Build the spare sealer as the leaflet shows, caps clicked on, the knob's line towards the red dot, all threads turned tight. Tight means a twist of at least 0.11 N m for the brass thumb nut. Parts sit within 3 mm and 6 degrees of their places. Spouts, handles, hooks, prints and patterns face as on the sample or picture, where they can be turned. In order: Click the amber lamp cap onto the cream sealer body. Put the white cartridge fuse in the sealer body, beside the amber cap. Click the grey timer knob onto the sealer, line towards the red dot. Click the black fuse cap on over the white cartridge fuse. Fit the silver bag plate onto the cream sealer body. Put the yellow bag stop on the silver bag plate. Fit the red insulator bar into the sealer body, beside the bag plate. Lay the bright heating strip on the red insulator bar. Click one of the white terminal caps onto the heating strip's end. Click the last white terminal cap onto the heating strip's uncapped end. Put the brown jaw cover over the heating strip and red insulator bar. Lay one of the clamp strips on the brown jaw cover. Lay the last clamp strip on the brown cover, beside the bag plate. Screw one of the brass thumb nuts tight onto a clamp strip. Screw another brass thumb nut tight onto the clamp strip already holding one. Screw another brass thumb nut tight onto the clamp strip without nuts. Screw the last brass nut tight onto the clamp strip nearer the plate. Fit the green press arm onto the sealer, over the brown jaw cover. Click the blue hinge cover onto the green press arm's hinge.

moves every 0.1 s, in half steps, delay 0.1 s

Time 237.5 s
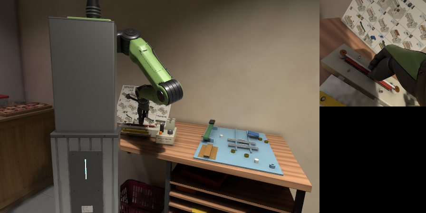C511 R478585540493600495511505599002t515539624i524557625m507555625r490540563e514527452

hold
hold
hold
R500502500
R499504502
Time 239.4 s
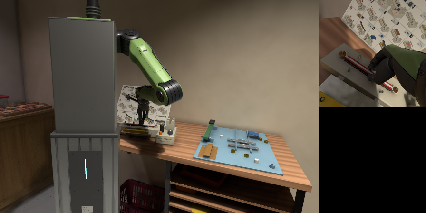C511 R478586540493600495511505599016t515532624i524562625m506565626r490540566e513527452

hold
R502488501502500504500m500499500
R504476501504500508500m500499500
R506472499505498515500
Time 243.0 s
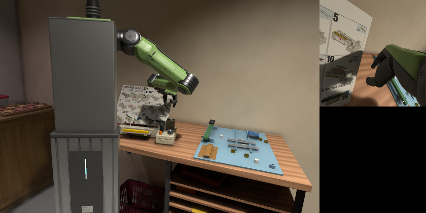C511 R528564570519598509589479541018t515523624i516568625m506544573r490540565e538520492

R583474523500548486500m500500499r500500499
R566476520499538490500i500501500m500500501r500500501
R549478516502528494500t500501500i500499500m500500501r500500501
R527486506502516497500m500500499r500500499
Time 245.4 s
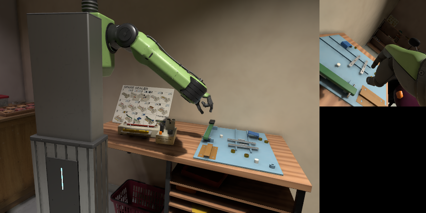C511 R570558512528595491592470476017t515524624i515569625m506543574r490540566e537523448

hold
hold
hold
hold
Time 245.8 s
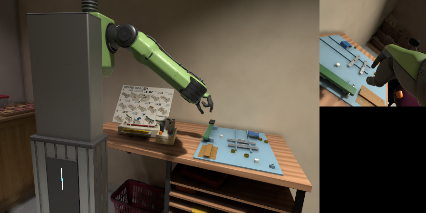C511 R570558512528595490592470476017t515524624i515569625m506543574r490540566e537523448

R518514509501502503500
R536532521500504507500
R557554533502506511500
R572566540503506514500
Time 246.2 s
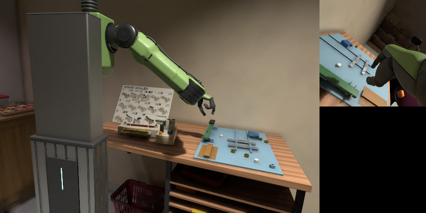C511 R574562514525596490593473474017t515524624i515569625m506543574r490540566e536525450

R580572543503506517500
R581572541503506517500
R576572538506504516500
R569566533507504514500
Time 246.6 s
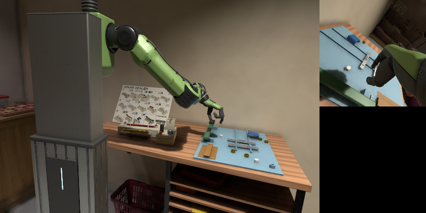C511 R590577523512599491594485469017t515524624i515569625m506543574r490540566e533531463

R555552526507502512500
R539538516504502508500
R521520509505500503500
R508506503503500499500
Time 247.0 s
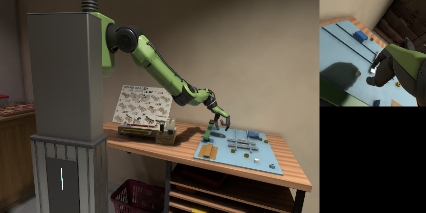C511 R600587528504600495594494467017t515524624i515569625m506543574r490540566e532531476

hold
hold
hold
hold
hold
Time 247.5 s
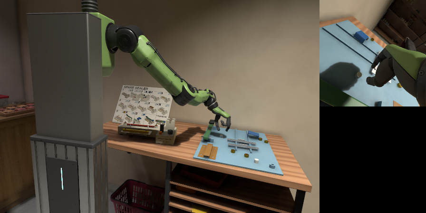C511 R601588528505600496594494467017t515524624i515569625m506543574r490540566e532531477

R501498498
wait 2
R499500502
R501502503
R501514513501494503500
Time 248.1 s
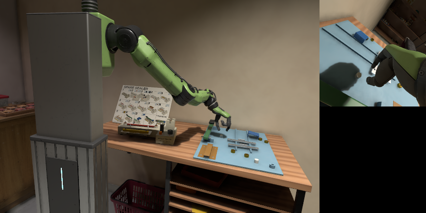C511 R601588528505600496594494467017t515524624i515569625m506543574r490540566e532531477

R503528521502488504500
R503540524504486505500
R504544519504488505500
R502538511505494503500
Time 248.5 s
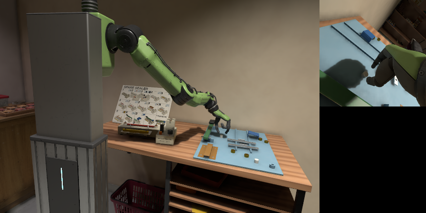C511 R602594532502600498597498474017t515524624i515569625m506543574r490540566e531531481

R499528504503498502500
R497516501
hold
hold
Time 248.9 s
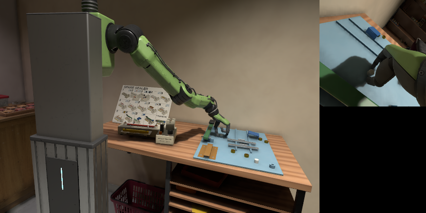C511 R602599533500600500597500476017t515524624i515569625m506543574r490540566e530532484

hold
R500500500500500500500t500503500i500497500
Rt500504500i500496500
Ri500496500
R500498500t500503500i500496500
Rt500503500i500496500
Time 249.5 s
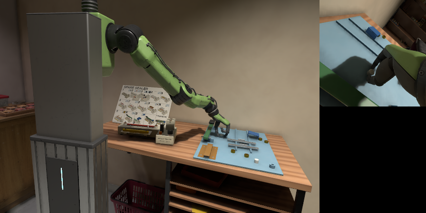C511 R602599533500600500597500476012t515527624i515566625m506543574r490540566e530532484

Ri500496500
Rt500503500i500495500
Rt500503500i500495500
Rt500499500i500499500
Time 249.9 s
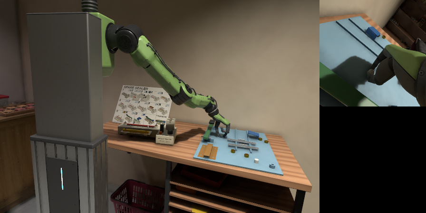C511 R602599533500600500597500476007t515530624i515562625m506543574r490540566e530532484

Rt501503499i501496498m500500499r500500499
Rt501507498i501494497m500500497r500500497
Ri501495498
Rm500500497r500500497
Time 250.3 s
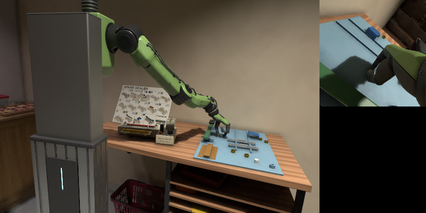C511 R602599533500600500597500476006t515530624i516559625m506544573r490541565e530532484

Rm500500497r500500497
Ri500495499m500500497
R500496500m500500497r500500497
R499476502497500498500
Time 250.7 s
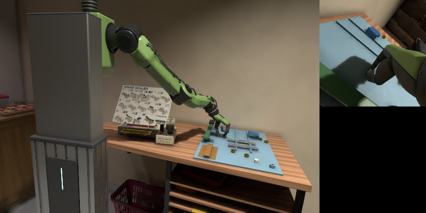C511 R602599533500600500597500476006t515531624i516560625m506544569r490541561e530532484

R495452504493496496500m500500497r500501497
R482432517486480496500
R465424532479466498500
R444434549479458503500m500501498r500501499
